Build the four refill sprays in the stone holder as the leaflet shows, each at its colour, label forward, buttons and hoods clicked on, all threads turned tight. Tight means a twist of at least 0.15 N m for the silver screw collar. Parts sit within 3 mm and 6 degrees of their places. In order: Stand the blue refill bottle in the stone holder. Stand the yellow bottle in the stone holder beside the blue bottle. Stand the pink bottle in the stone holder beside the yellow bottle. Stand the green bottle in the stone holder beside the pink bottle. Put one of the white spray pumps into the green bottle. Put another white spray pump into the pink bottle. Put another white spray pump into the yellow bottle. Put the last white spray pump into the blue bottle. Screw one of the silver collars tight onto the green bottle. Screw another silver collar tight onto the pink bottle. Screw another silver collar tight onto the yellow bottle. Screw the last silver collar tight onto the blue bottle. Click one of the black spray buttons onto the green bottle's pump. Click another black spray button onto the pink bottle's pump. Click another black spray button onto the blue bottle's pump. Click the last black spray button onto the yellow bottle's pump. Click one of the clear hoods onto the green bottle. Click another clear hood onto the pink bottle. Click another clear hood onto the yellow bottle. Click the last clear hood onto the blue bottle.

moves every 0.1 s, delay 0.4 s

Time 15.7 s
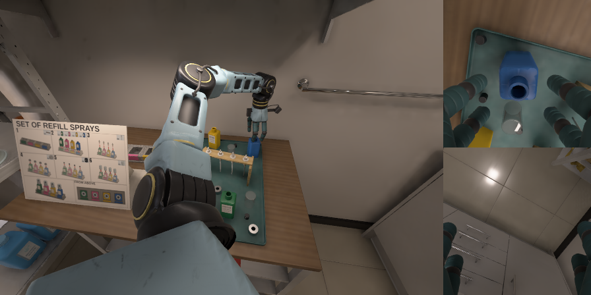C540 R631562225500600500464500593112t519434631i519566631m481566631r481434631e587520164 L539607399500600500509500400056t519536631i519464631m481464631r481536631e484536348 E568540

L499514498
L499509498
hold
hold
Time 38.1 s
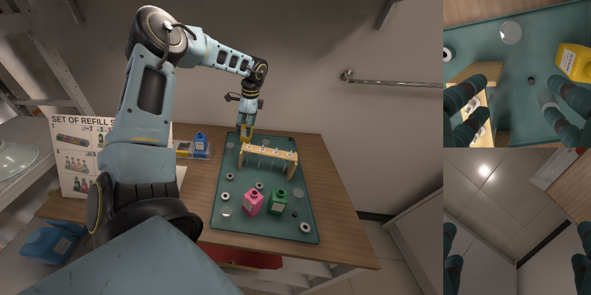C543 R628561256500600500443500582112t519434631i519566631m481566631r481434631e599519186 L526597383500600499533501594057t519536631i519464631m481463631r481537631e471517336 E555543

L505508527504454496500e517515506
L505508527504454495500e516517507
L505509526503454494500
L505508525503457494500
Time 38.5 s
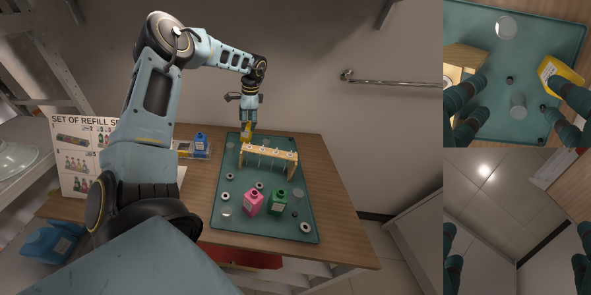C543 R628560256500600500443500582112t519434631i519566631m481566631r481434631e599519186 L528597392502600503485497599057t519536631i519464631m481463631r481537631e476520337 E555543

L504508522503461494500
L503506517502469495500
L502504512502478496500
L501501506501488498500
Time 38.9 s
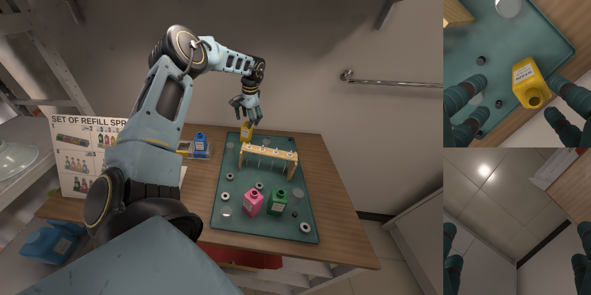C543 R628561256500600500443500582112t519434631i519566631m481566631r481434631e599519186 L529600400504600507441496580057t519536631i519464631m481463631r481537631e480524339 E555543

L500500502501495499500
hold
hold
hold
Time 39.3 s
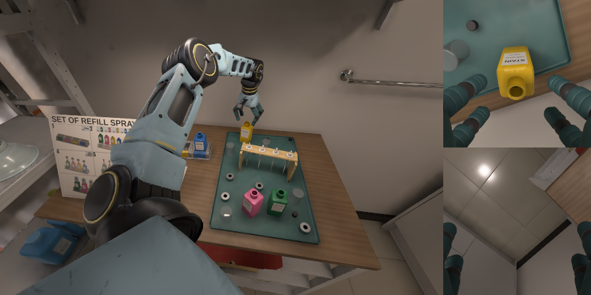C543 R628561256500600500443500582112t519434631i519566631m481566631r481434631e599519186 L531603407506599511414499551057t519536631i519464631m481463631r481537631e485528340 E555543

L501505499500501500500
L503511499500502500500
L503516499
L502518499500502499500
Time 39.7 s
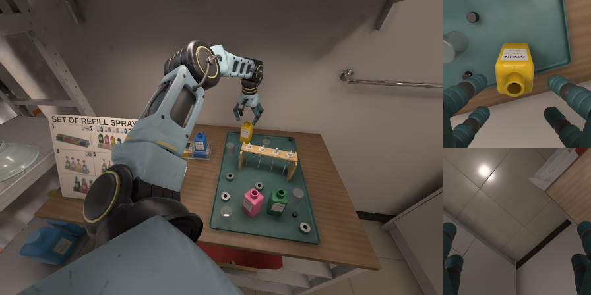C543 R628561256500600500443500582112t519434631i519566631m481566631r481434631e599519186 L531603409506599512411500547057t519536631i519464631m481463631r481537631e486529340 E555543

L500519499
L499519498
L499517498
L500515498
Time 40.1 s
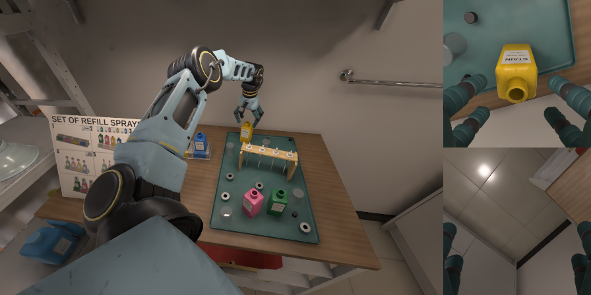C543 R628561256500600500443500582112t519434631i519566631m481566631r481434631e599519186 L532607409506599512412500548057t519536631i519464631m481463631r481537631e487531340 E555543

L500510498
hold
hold
hold
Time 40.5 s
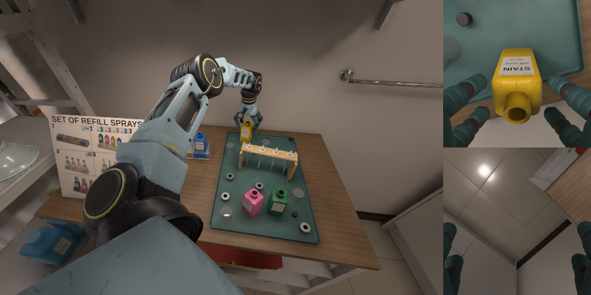C543 R628561256500600500443500582112t519434631i519566631m481566631r481434631e599519186 L532614409507599512413501549057t519536631i519464631m481463631r481537631e488535341 E555543

hold
Lt500495500i500505500m500505500r500495500
hold
Lt500495500i500505500m500505500r500495500
Lt500495500i500505500m500505500r500495500
Lt500495500i500505500m500505500r500495500
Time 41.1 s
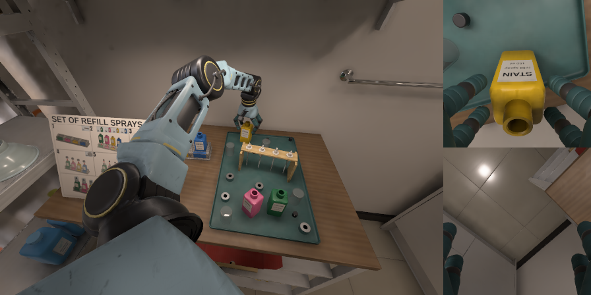C543 R628561256500600500443500582112t519434631i519566631m481566631r481434631e599519186 L532616409507599512413501549057t519536631i519464631m481463631r481537631e488536341 E555543

Lt500495500i500501500m500505500r500495500
Lt500499500i500503500m500503500r500497500
Lt500495499i500510498m500509498r500491498
Lt500491498i500518496m500516496r500485496
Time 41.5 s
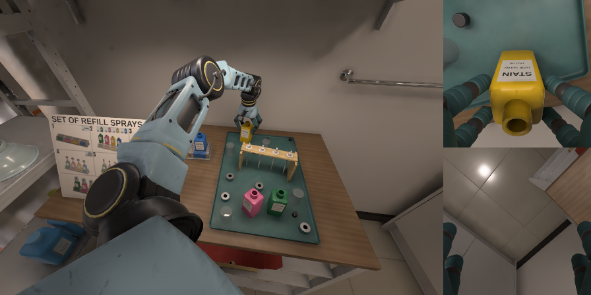C543 R628561256500600500443500582112t519434631i519566631m481566631r481434631e599519186 L532616409507599512413501549047t519531631i519468631m481468631r481532631e488536341 E555543

Lt500489497i500519495m500518495r500483495
L499493498r500483496
L499484498
L495470497501499500500
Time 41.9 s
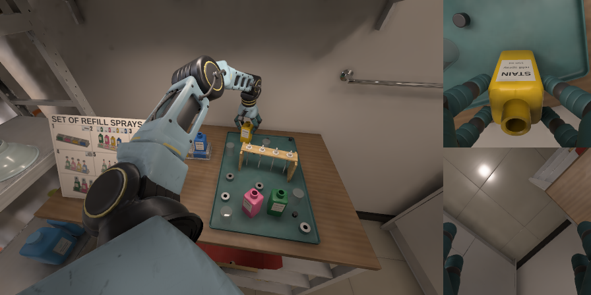C543 R628561256500600500443500582112t519434631i519566631m481566631r481434631e599519186 L532616409507599512413501549045t519530631i519469631m481470631r481530631e488536341 E555543

L488457495500498500500
L475450492500496501500
L462450488500494501500
L450457485500492501500
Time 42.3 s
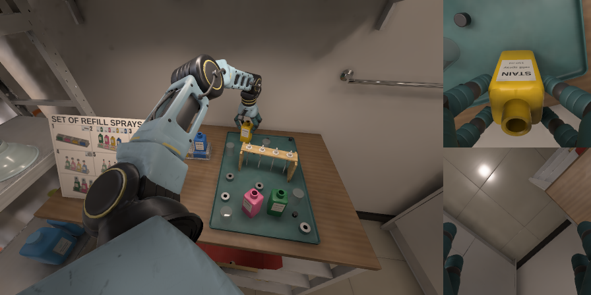C543 R627561256500600500443500582112t519434631i519566631m481566631r481434631e599519186 L532614409507599512413501549043t519529631i519470631m481471631r481529631e488535341 E555543

L442465482500491500500e446470485
L438472481499490500500e444477483
L436477480499490501500
L436479480499490501500
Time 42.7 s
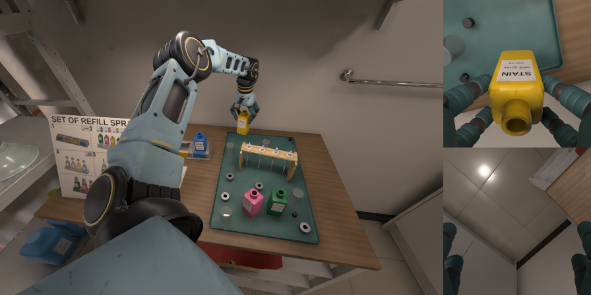C543 R627561256499600500443500582112t519434631i519566631m481566631r481434631e599519186 L525599407507599513411500545043t519529631i519470631m481471631r481529631e479523339 E555543

L435480479499490501500
L435480479499489501500
L435480479499489501500
L435484481499489501500
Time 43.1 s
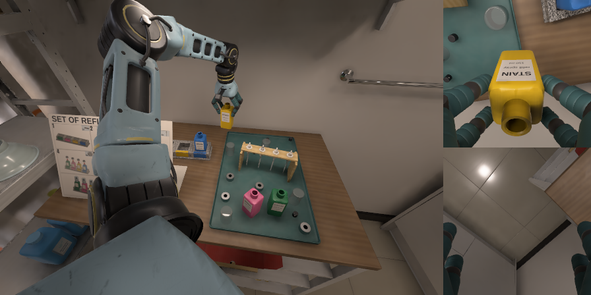C543 R628560256499600500443500582112t519434631i519566631m481566631r481434631e599519186 L505588402506599514406501535043t519529630i519470631m481471631r481529631e460513332 E555543

L437491481499490501500e470495472
L444503483499491502500e472502479
L456515486499493502500
L469526490499495501500
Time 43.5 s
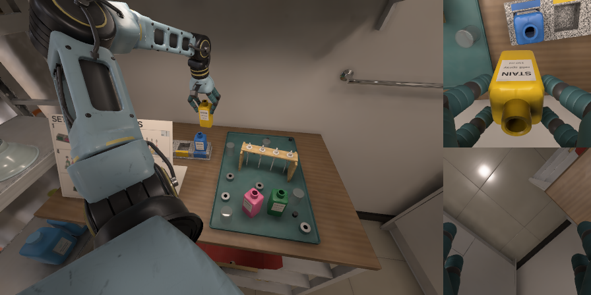C543 R628561256499600500443500582112t519434631i519566631m481566631r481434631e599519186 L483582395505599515403501524042t519529630i519470631m481471631r481529631e444508322 E555543

L481534494499497501500
L490539496
L495540498500499501500
L498538498
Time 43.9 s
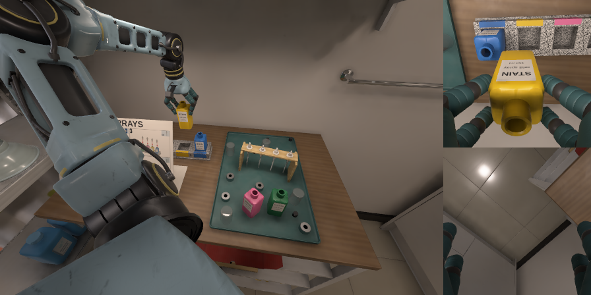C543 R628561257499600500443500582112t519434631i519566631m481566631r481434631e600519187 L464582390503599515401501513042t519529630i519470631m481471631r481529631e434507314 E555543

L500532498
L499523498
hold
hold
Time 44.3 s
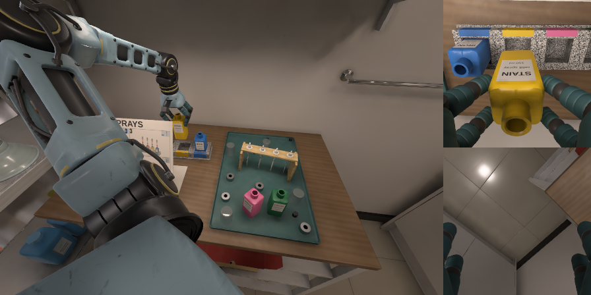C543 R628561257500600500443500582112t519434631i519566631m481566631r481434631e599519187 L459595389502599514401500510042t519529630i519470631m481471631r481529631e432510315 E555543

L500500498
hold
hold
hold
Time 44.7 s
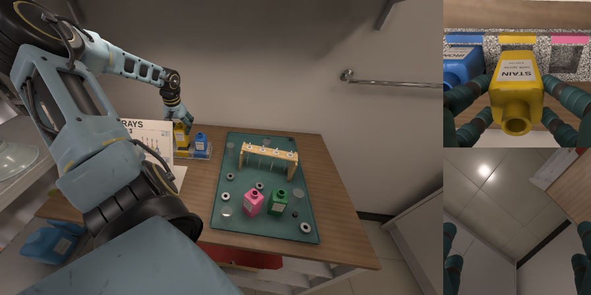C543 R628561256500600500443500582112t519434631i519566631m481566631r481434631e599519186 L459604389502599514401500510042t519529630i519470631m481471631r481529631e433513318 E555543

hold
L500500499
L500502499499502500500
L499504500499503499500
L499505500499503499500
L499505500
L500505499500502500500
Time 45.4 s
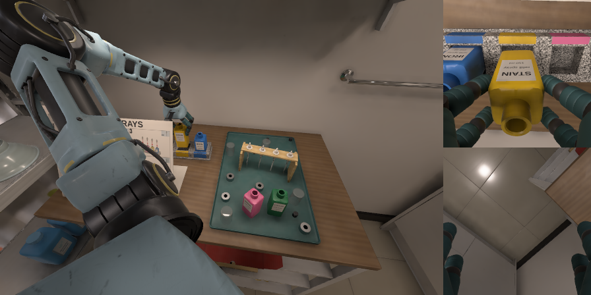C543 R628561257500600500443500582112t519434631i519566631m481566631r481434631e599519187 L459605389502599514401500510042t519529630i519470631m481471631r481529631e433513319 E555543

L500506498500501500500
L500506498
L500505499
L500505499
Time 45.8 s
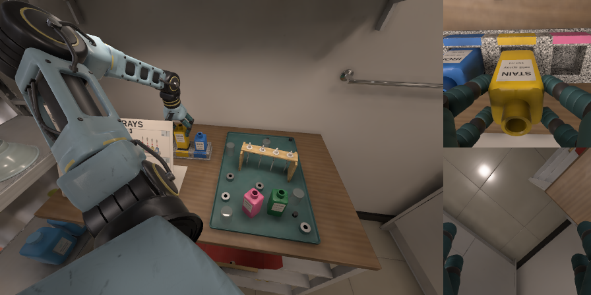C543 R628561257500600500443500582112t519434631i519566631m481566631r481434631e599519186 L459606389503599513401501513042t519529630i519470631m481471631r481529631e433515319 E555543

L499505499
L499505498
L500505498
L500506498
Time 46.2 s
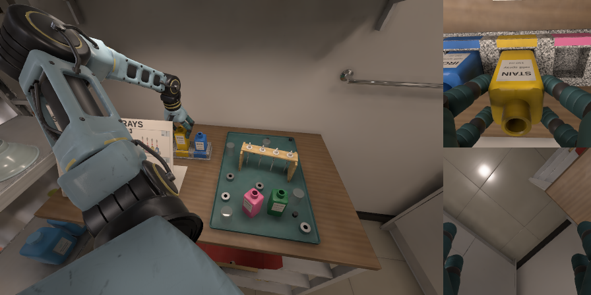C543 R628561257500600500443500582112t519434631i519566631m481566631r481434631e599519187 L459609389503599512401501514042t519529630i519470631m481471631r481529631e433516321 E555543

L500506499
L500506499
L500505499
L499505499
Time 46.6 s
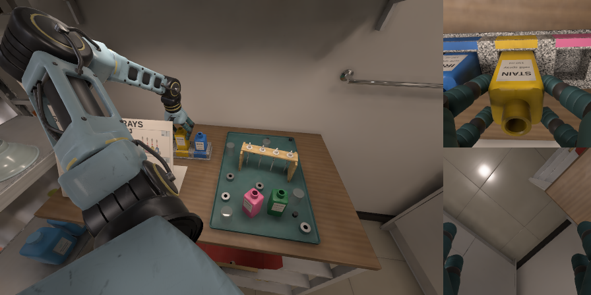C543 R628561257500600500443500582112t519434631i519566631m481566631r481434631e599519186 L459611389503599513401501514042t519529630i519470631m481471631r481529631e433516321 E555543

L499505498
L499505498
L500505498
L500506499
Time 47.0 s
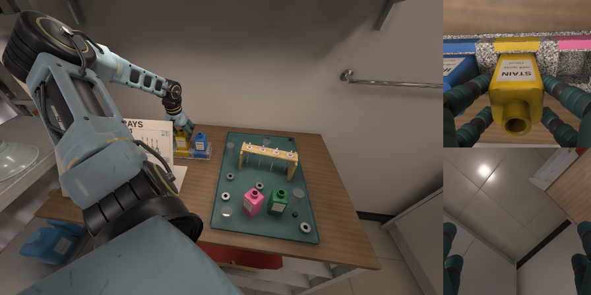C543 R628561257500600500443500582112t519434631i519566631m481566631r481434631e599519186 L459613389503599512401501514042t519529630i519470631m481471631r481529631e433517322 E555543

L500505499
L500499499
hold
hold
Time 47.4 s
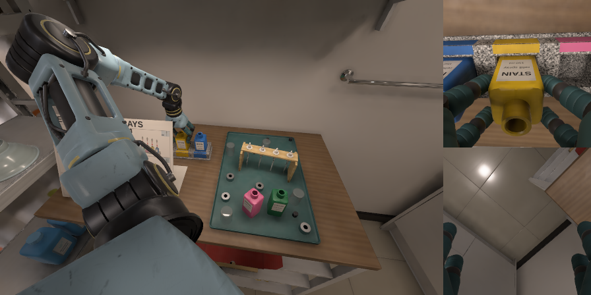C543 R628561257500600500443500582112t519434631i519566631m481566631r481434631e599519186 L459615389503599512401501514042t519529630i519470631m481471631r481529631e433518323 E555543

hold
hold
hold
Lt500491499i500515497m500513497r500486497
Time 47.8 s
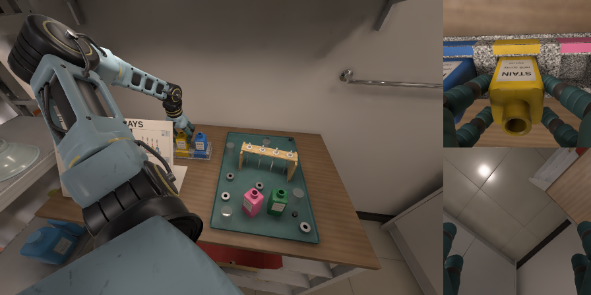C543 R628561257500600500443500582112t519434631i519566631m481566631r481434631e599519187 L459616389503599513401501514042t519529630i519470631m481471631r481529631e433518323 E555543

Lt500496499i500506499m500506499r500494499
Lt500501500i500499500m500499500r500501500
Lt500503500i500497500m500497500r500503500
Lt500505500i500496500m500495500r500505500
Lt500506500i500494500m500494500r500506500
Li500496500
Lr500503500
hold
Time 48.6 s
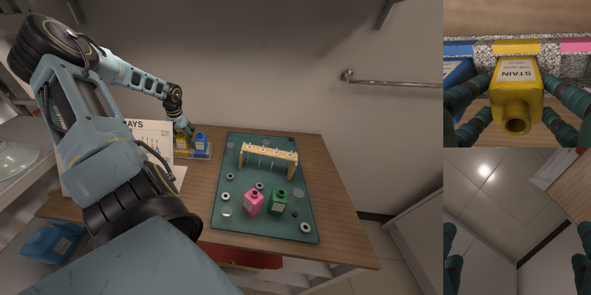C543 R628561257500600500443500582112t519434631i519566631m481566631r481434631e599519187 L459616389503599513401501514048t519532631i519467631m481469631r481532631e433518323 E555543

L499491499
L499480499
L500464499
L500450498
L500439498
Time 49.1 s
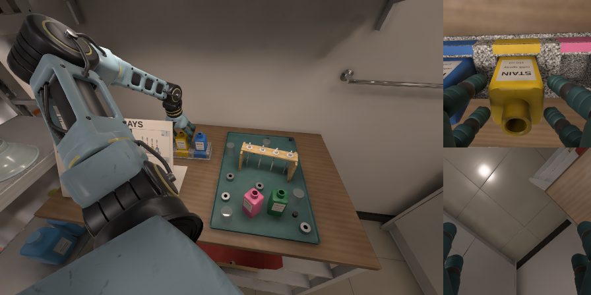C543 R628561257500600500443500582112t519434631i519566631m481566631r481434631e599519187 L459616389503599513401501514056t519536631i519464631m481464631r481536631e433518323 E555543

L500433498499501500500
L505432494499505500500
L511436487498511500500e495490482
L523452475497523501500e487500485
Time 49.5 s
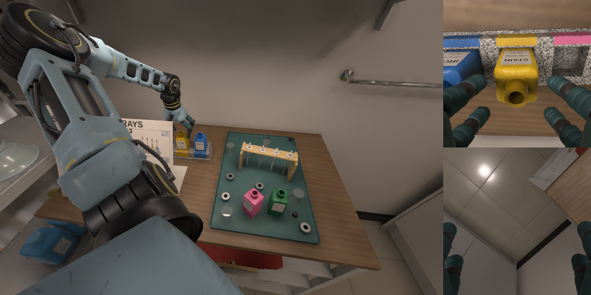C543 R628561256500600500443500582112t519434631i519566631m481566631r481434631e599519186 L459605389503599513401501514056t519536630i519464631m481464631r481536631e433514319 E555543

L534472462496534502500e480512490
L541492455496541502500e481516496
L544507452497544501500e485516500
L546516451497545500500
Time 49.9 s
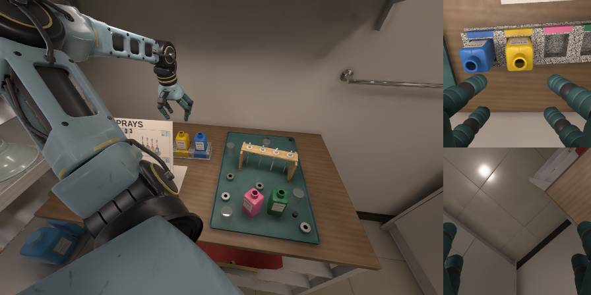C543 R628561257500600500443500582112t519434631i519566631m481566631r481434631e599519187 L461583388503599512402501519056t519536630i519464631m481464631r481536631e432508312 E555543

L546520450496545499500
L546521450496546498500
L546521450497546497500
L546521450497545497500
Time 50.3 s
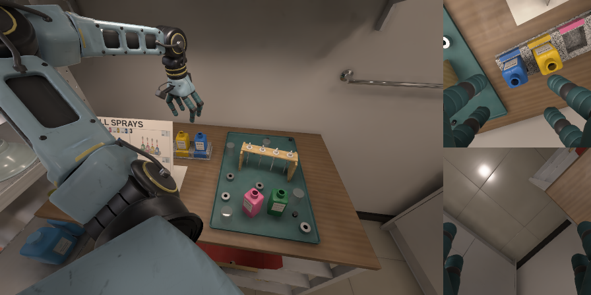C543 R628561257500600500443500582112t519434631i519566631m481566631r481434631e600519187 L473577374505600507419500559056t519536630i519464631m481464631r481536631e426511309 E555543

L546522450498545496500
L546522450498545495500
L546522450498545494500
L546522450498545493500
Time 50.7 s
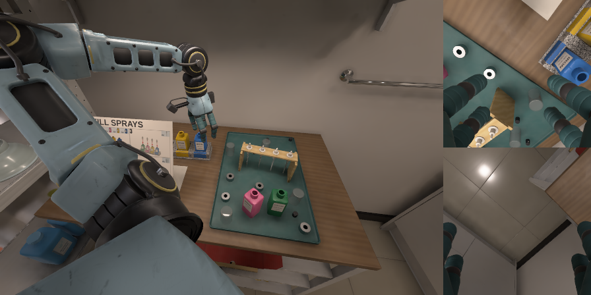C543 R628561257500600500443500582112t519434631i519566631m481566631r481434631e599519187 L489585358508600500461503592056t519536630i519464631m481464631r481536631e424516312 E555543

L546522450499545492500
L544521452499543492500
L541520455499540491500e536608536
L534516463499532492500e538604523
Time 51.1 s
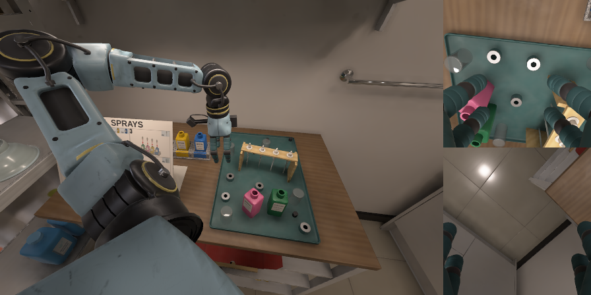C543 R628561257500600500443500582112t519434631i519566631m481566631r481434631e599519187 L505592341510599493513506599056t519536630i519464631m481464631r481536631e428523322 E555543

L526511472500523493500
L516506482501514496500
hold
L502501495500503499500
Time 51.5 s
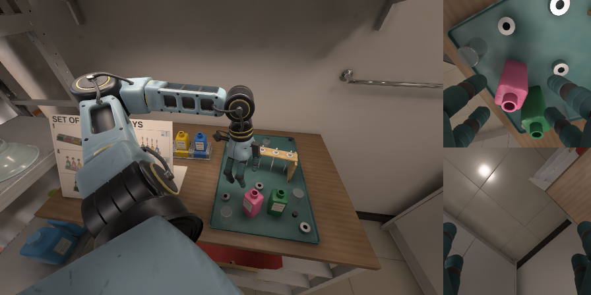C543 R628561257500600500443500582112t519434631i519566631m481566631r481434631e599519187 L520600325512598486561504579056t519536630i519463631m481464631r481536631e437547336 E555543

hold
hold
hold
hold
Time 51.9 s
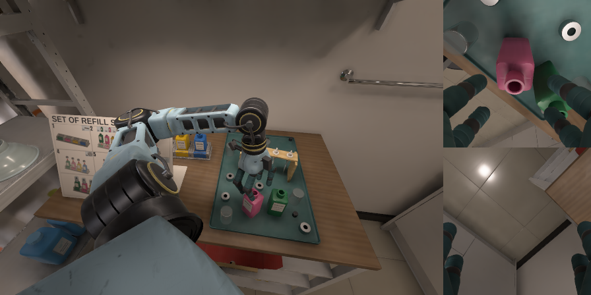C543 R628561257500600500443500582112t519434631i519566631m481566631r481434631e599519187 L527603317514598483577500564056t519536630i519463631m481464631r481536631e446567339 E555543

L499499499
L498500500
hold
hold
hold
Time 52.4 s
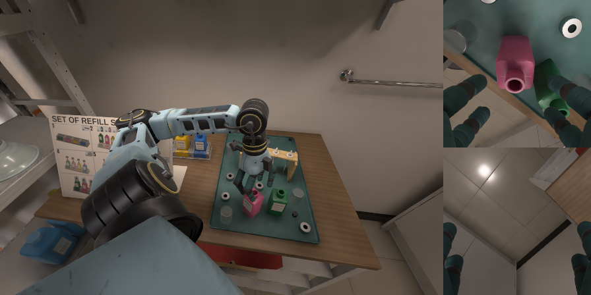C543 R628561257500600500443500582112t519434631i519566631m481566631r481434631e599519187 L527603317514597483577500563056t519536630i519463631m481464631r481536631e446567339 E555543

hold
Le501494501
Le499484502
Le497476503
Le498478502
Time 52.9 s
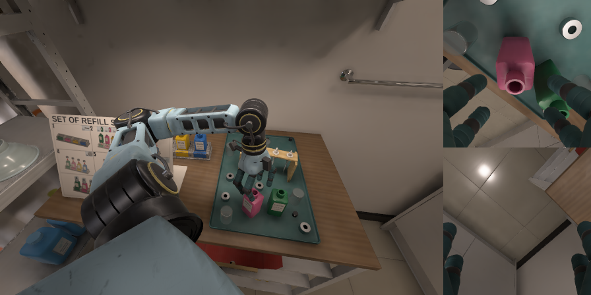C543 R628561257500600500443500582112t519434631i519566631m481566631r481434631e599519187 L527603317514597483577500563056t519536630i519463631m481464631r481536631e445566339 E555543

Le498480502
hold
Le500488501
hold
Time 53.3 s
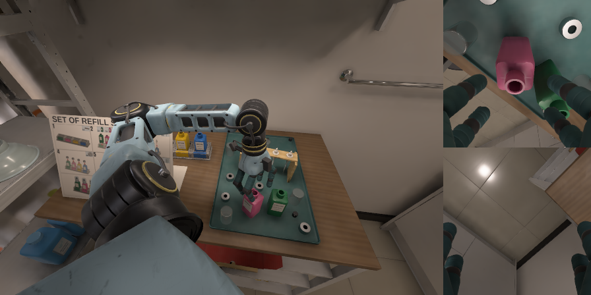C543 R628561257500600500443500582112t519434631i519566631m481566631r481434631e599519187 L527603317514598483577500563056t519536630i519463631m481464631r481536631e444560339 E555543

Re500499501 Le501490501
hold
Re499501502 Le501491501
hold
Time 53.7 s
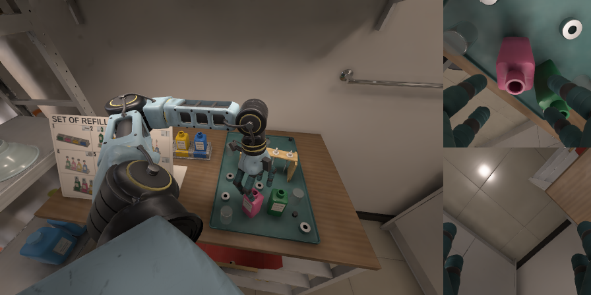C543 R628561257500600500443500582112t519434631i519566631m481566631r481434631e599519186 L527603317514597483577500563056t519536630i519463631m481464631r481536631e444556339 E555543

Le502491501
Re500500502 Le501494501
hold
hold
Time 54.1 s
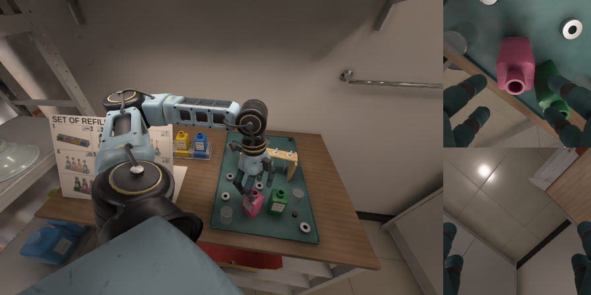C543 R628561257500600500443500582112t519434631i519566631m481566631r481434631e599519187 L527603317514597483577500563056t519536630i519463631m481464631r481536631e443552340 E555543

hold
hold
hold
L500501498505500504500
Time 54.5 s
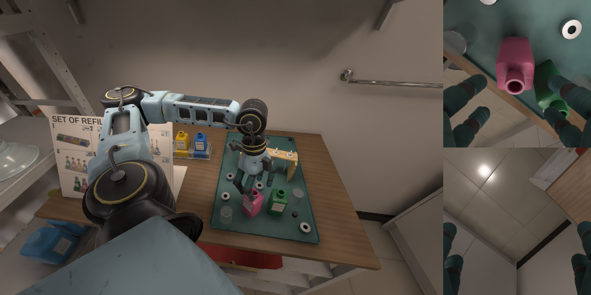C543 R628561257500600500443500582112t519434631i519566631m481566631r481434631e599519187 L527603317514597483577500563056t519536630i519463631m481464631r481536631e443551339 E555543

L501503497509500508500
L501506495513500511500
L501509495513500511500
L500513496510501508500
L500516497
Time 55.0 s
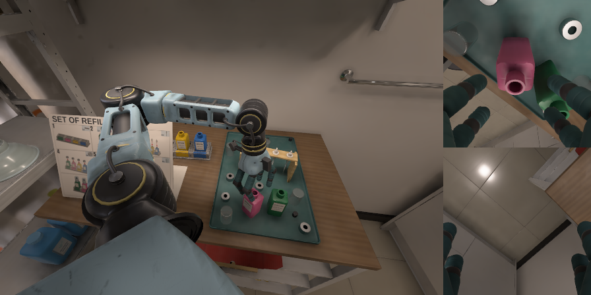C543 R628561257500600500443500582112t519434631i519566631m481566631r481434631e599519187 L527603317512598485577500563056t519536630i519463631m481464631r481536631e446551341 E555543

L499517498
L499517499
L499517499
L499516499
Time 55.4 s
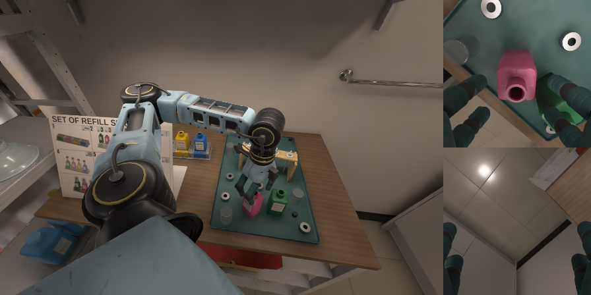C543 R628561257500600500443500582112t519434631i519566631m481566631r481434631e599519187 L527606317501600498578500563056t519536630i519463631m481464631r481536631e454551343 E555543

L499510499
hold
L499501499
hold
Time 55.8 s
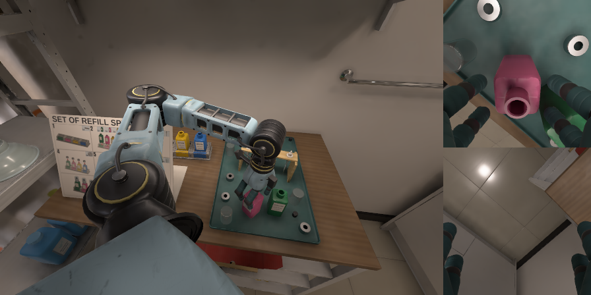C543 R628561256500600500443500582112t519434631i519566631m481566631r481434631e599519187 L527612316500600500578500563056t519536630i519463631m481464631r481536631e456552344 E555543

hold
hold
Lt500495500i500505500m500505500r500495500
hold
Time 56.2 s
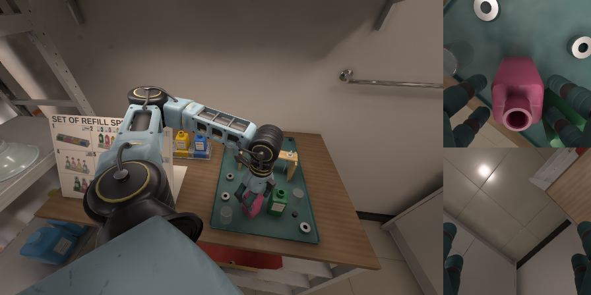C543 R628561257500600500443500582112t519434631i519566631m481566631r481434631e599519187 L527615316500600500578500563056t519536630i519463631m481464631r481536631e455553344 E555543

Li500505500r500495500
Lt500495500i500505500m500505500r500495500
Li500505500m500505500r500495500
Lt500496500i500505500r500495500
Lt500498500
Lt500494499i500511498m500510498r500490498
Lt500490498i500517496m500517496r500484496
